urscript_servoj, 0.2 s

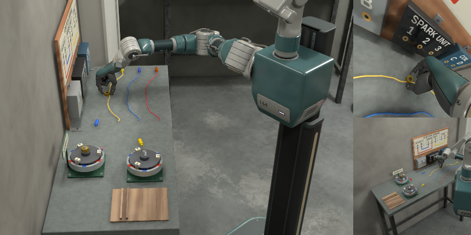R joints 122 121 -115 100 -128 67 -139, 302 -661 16, 0 1 -100, 58 -82 -1, 12, tips 15 28 125, 15 66 126, 6 44 74, -10 41 66, -22 39 59. Torso joints 629. Base. Camera 1256 846 1063, -55 -62 -55, -75 66 1
servoj([2.1309, 2.1057, -2.0145, 1.7518, -2.2384, 1.1611, -2.4205])
rq_move(224)
set_thumb([0.015, 0.028, 0.125])
set_index([0.015, 0.066, 0.126])
set_middle([0.006, 0.044, 0.074])
set_ring([-0.010, 0.041, 0.066])
set_little([-0.022, 0.039, 0.059])
set_torso([0.629])
set_base([0.000, 0.000, 0.0000])

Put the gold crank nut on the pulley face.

servoj([2.1310, 2.1064, -2.0186, 1.7526, -2.2413, 1.1584, -2.4174])
rq_move(242)
set_thumb([0.015, 0.031, 0.125])
set_index([0.015, 0.059, 0.126])
set_ring([-0.010, 0.040, 0.066])
set_little([-0.021, 0.039, 0.059])
set_base([0.000, 0.000, -0.0002])
